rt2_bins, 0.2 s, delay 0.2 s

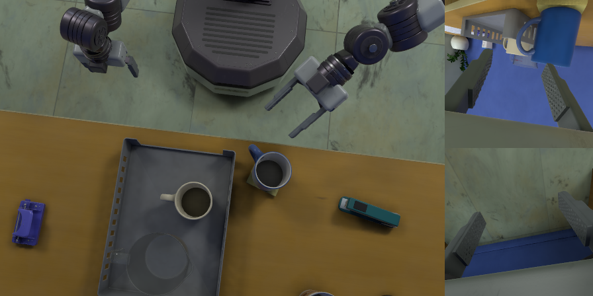R 442 -303 706, 0 0 -100, 0 100 0, 104. L 566 123 860, 67 -62 -40, 70 71 8, 69. Camera 782 22 1695, -17 -2 -99, -12 99 0

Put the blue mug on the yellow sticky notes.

0 128 128 128 128 128 128 0 127 129 129 128 128 128 0
